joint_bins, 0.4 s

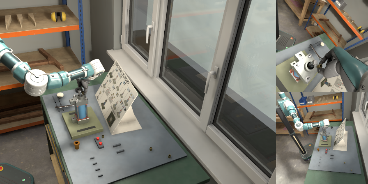R joints -15 62 23 75 99 -92 -95, 343 -517 1005, 0 0 -100, 32 95 0, 2, tips 14 33 125, 17 56 126, 7 45 70, -10 41 63, -21 40 56. Torso joints 873. Base. Camera -778 -1297 1920, 77 30 -56, 40 -91 6

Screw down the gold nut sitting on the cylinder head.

128 128 128 128 128 128 128 24 123 114 131 128 142 131 128 128 128 128 128 128 128 128 128 128 128 128 128
